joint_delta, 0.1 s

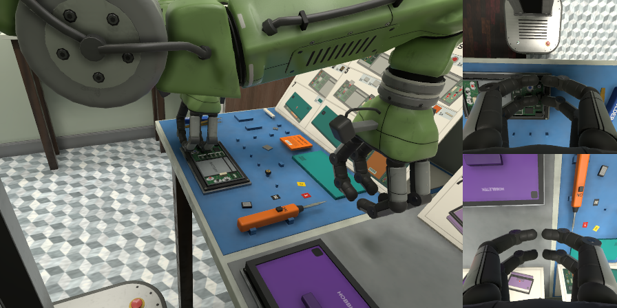R joints 10 -17 51 70 133 131 32, 455 -266 85, 0 0 -100, 0 100 0, 6, tips 18 -11 131, 18 11 131, -18 11 130, -18 -11 131. L joints -28 -21 26 92 134 135 68, 305 58 15, -17 0 -99, 0 100 0, 4, tips 18 10 131, 18 -10 130, -18 -10 130, -18 10 131. Torso joints 815. Base. Camera 147 -485 350, 36 77 -53, 92 -39 6

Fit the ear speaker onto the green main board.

Rt500500500i500500500m500500501r500500500 L500498505502495507496501t500500500i500500500m500499500r500500500 B500500500
